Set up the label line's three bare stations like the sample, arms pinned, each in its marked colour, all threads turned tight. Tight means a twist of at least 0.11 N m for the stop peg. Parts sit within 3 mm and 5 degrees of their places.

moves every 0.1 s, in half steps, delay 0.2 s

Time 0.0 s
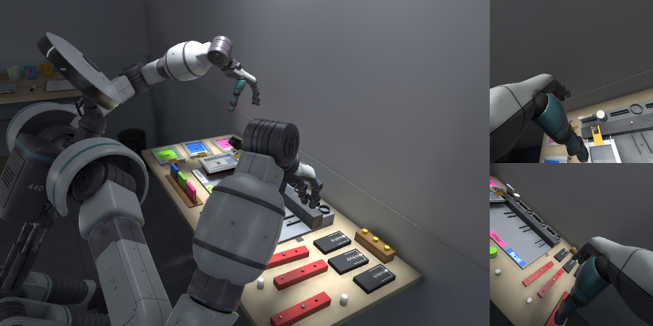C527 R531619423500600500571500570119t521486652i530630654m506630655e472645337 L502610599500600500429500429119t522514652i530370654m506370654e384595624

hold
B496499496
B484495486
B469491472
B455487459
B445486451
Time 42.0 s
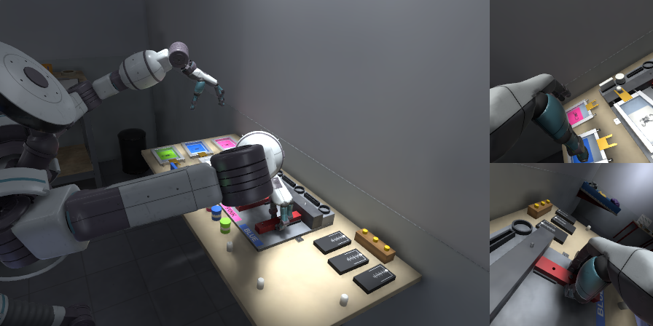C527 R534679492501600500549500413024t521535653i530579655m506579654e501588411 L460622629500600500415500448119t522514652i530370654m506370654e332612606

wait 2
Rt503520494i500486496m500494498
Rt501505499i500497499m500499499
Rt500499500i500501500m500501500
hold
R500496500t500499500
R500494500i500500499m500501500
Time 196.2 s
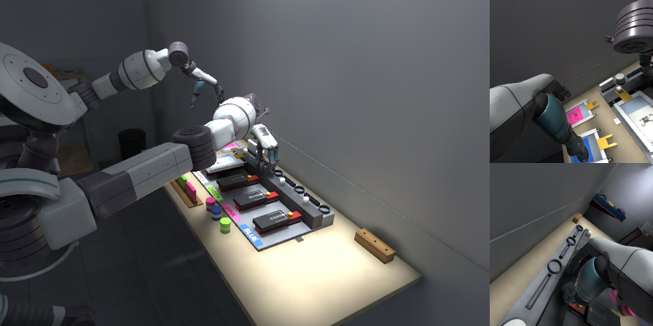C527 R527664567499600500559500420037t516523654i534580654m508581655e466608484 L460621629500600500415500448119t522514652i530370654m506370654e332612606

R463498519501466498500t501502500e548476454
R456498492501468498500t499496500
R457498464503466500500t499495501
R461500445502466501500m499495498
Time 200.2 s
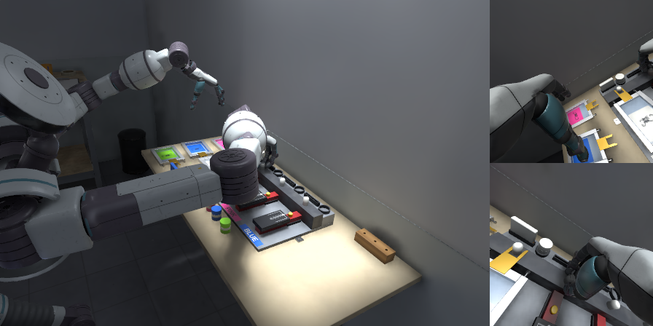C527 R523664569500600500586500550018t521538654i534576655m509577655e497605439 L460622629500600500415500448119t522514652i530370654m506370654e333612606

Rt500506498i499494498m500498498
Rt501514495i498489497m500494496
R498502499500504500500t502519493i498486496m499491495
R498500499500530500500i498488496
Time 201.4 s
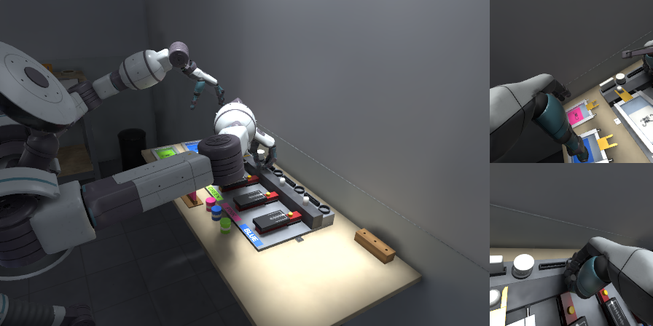C527 R523665570500600501599501484005t514545652i535569655m508573654e487603458 L460622629500600500415500448119t522514652i530370654m506370654e332611606

Rt517524492m499485493
hold
hold
Rt518524491
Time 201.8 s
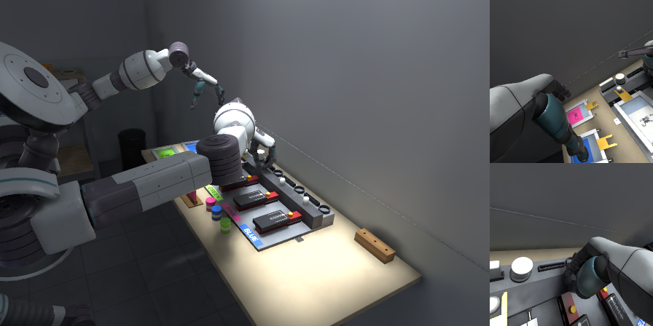C527 R523665570500600501597500478005t513545652i535569655m509573654e486604460 L460622629500600500415500448119t522514652i530370654m506370654e333612606

Rt515521493i497490496m499487494 L500498500
Rt507509498i499496499m500494498 L508494509
R501496496t499500500i500501500m501500500 L520492523
Rt500499500m500501500 L536514542
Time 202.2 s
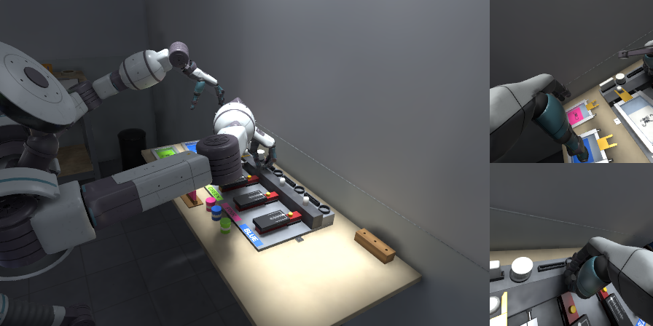C527 R523665570500600501597500478005t513545652i535569655m509574654e486604460 L460622629500600500415500448119t522514652i530370654m506370654e333612606

Ri499501500 L546544558
R501496498t501499500i499501500m499500500 L550572563501502498500
R501494498t501498500i499502500m500501500 L550582560e537526498
R500484497t503494500i500507499m500506499 L546590558e535526497
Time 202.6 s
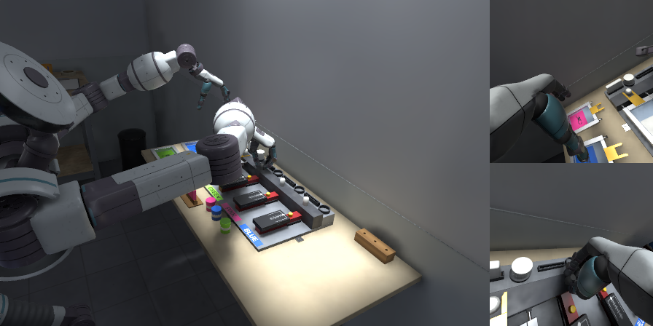C527 R523664570500600501597500477009t512544652i535571655m509576655e486604460 L468627639500600499415500448119t522514652i530370654m506370654e339612606

R500470497t506491500i500511499m500507499 L543590556e538526496
R502462491t506493501i499510499m500505500 L540596553e532532494
R505458481t505497501i499504500m500501500 L538600546502502497500
R515462451i499499500m500499500e526472449 L529606537
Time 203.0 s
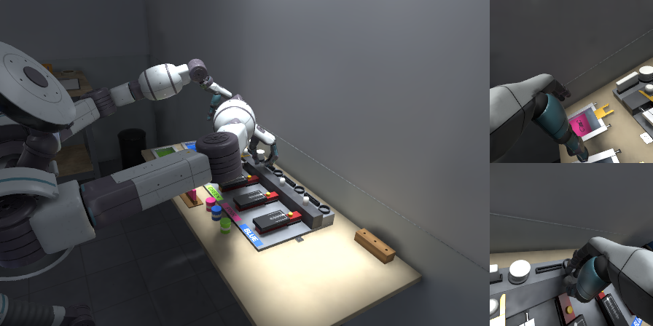C527 R523660570500600501597500477024t517536652i535580654m509582654e486603460 L477644650500600499414500449119t522514652i530370654m506370654e348618605

R525468418e541472420 L522608527
R533476394e549478396 L513596515
R533478387e548488388 L508576506
R533484384e542490389 L502550501
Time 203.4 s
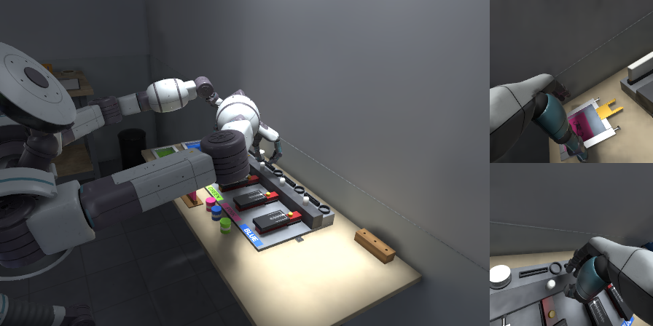C527 R526653558500600501597500477026t521535653i534581654m509581654e490598451 L482665658501600500414501450119t522514652i530370654m506370654e354625604

R532484386e535486388
R532488386e529492389
R533488384e524492390
R534492383e519498386
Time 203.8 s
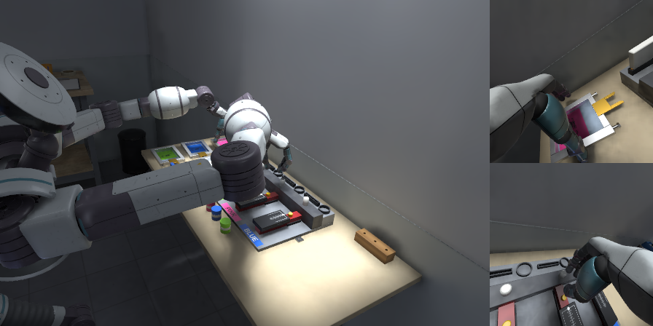C527 R532650538500600501597500477026t521535653i534581654m509581654e499595428 L483674658501600500414501450119t522514652i530370654m506370654e354630604

R534488385e513498387
R532492386e508502393
R533488387e502498391
R532490386e497498392 L500500500500502500500
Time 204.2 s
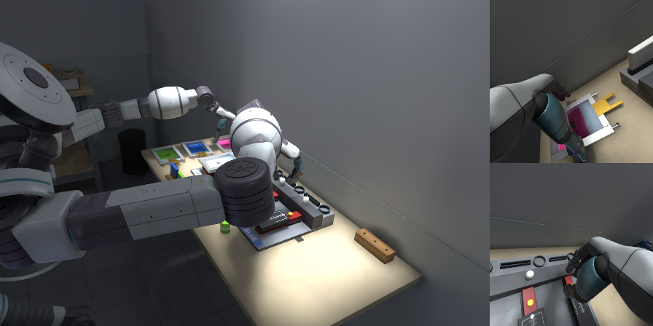C527 R539648512500600501597500477026t521535653i534581654m509581654e503594405 L483674658501600500414501450119t522514652i530370654m506370654e354630604

R532492386e493502394
R533490387e488506393
R533488387e485506401
R533492384e481510400
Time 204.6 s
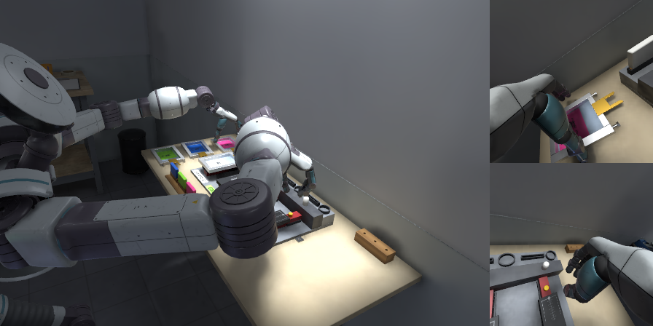C527 R545646489500600501597500477026t521535653i534581654m509581654e503594383 L483674658502600500413501451119t522514652i530370654m506370654e354630604

R532492386e477512402
R532494386e473510407
R533492387e469510409
R534492385498500499500e465512408
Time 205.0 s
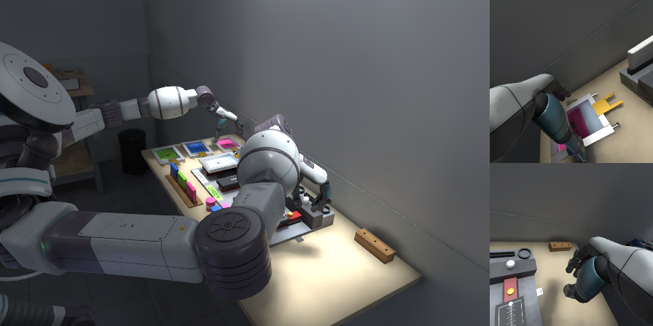C527 R552644466500600501597501477026t521535653i534581654m509581654e499596362 L483674658502600500413502451119t522514652i530370654m506370654e354630604

R533494384e464518415
R532494386e462518418
R532494386499500502500e459518421
R532496386e457516424
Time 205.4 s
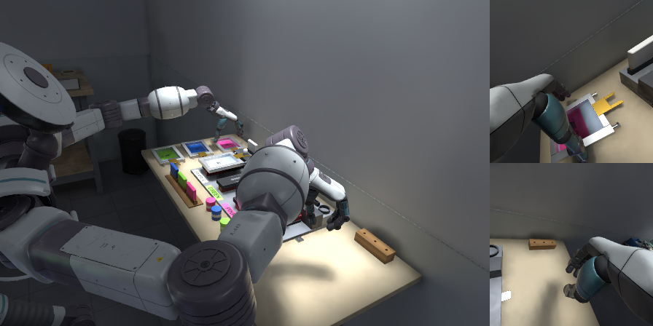C527 R559642443500600501597500477026t521535653i534581654m509581654e492599343 L483673658502600500413502451119t522514652i530370654m506370654e354630604

R532498386e456518429
R533498387e457520434
R533500387e458522440
R533502387e455522440
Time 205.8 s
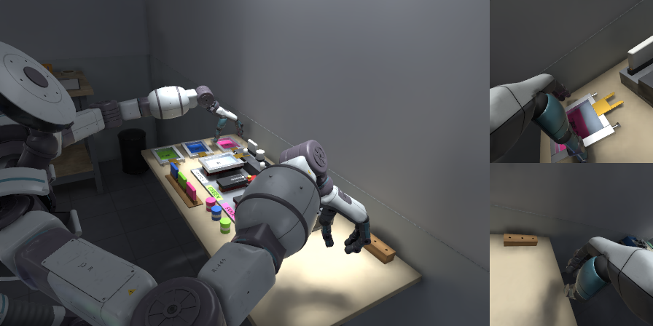C527 R565642420499600500597501478026t521535653i534581654m509581654e483602327 L483673658502600500413502451119t522514652i530370654m506370654e354629604

R531504390e457520447
R525510408e463518457
R518516433e475516471
R509514464e485510483
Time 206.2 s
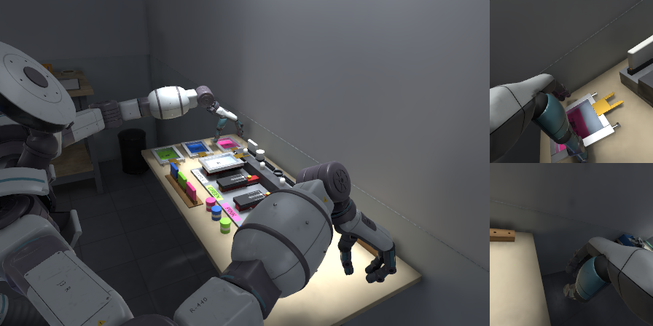C527 R572642398499600500597501477026t521535653i534581654m509581654e475607316 L483673658502600500413502451119t522514652i530370654m506370654e354630604

Re493504492
hold
hold
hold
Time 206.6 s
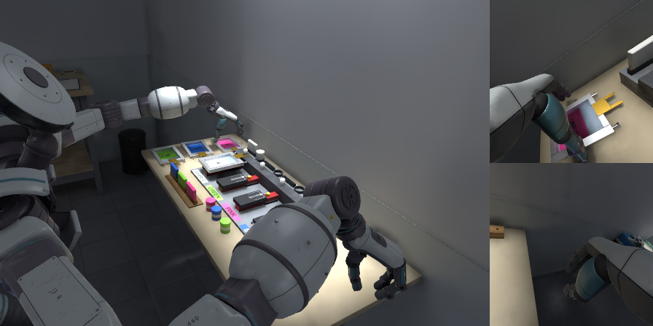C527 R573644391499600500597501478026t521535653i534581654m509581654e471609311 L483673658502600500413502451119t522514652i530370654m506370654e354630604

hold
hold
R503498500
hold
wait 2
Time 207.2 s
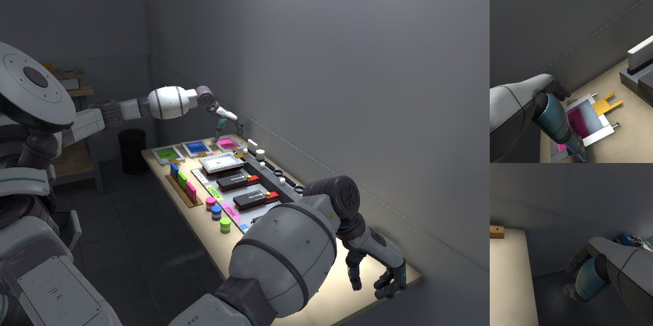C527 R573644391500600500597501477026t521535653i534581654m509581654e471609311 L483674658502600500413501451119t522514652i530370654m506370654e354630604

L500514503
L499528504502498501500
L499536504
L500534503
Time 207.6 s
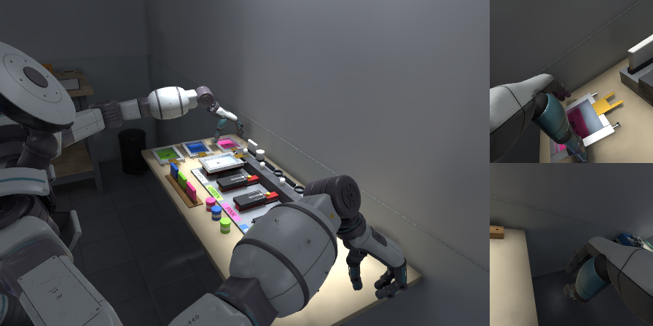C527 R574644391500600500597500477026t521535653i534581654m509581654e471609312 L483675658502600500413502450119t522514652i530370654m506370654e354630604

L499530502
L500526500
L500516500
hold
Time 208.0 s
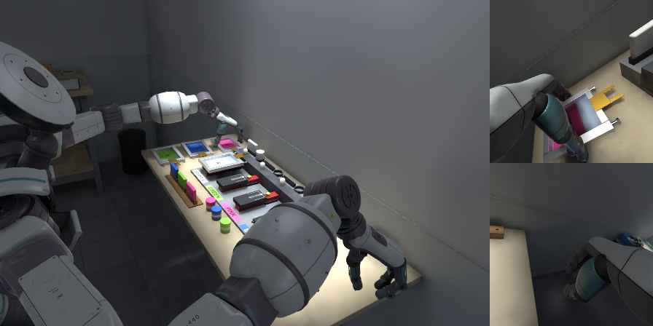C527 R574644391500600500597501477026t521535653i534581654m509581654e471609312 L483682659501600501414501450119t522514652i530370654m506370654e354633603

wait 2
Li500503501m500503500
Li500505501m500505500
Lm500505500
Li500498499m500505500
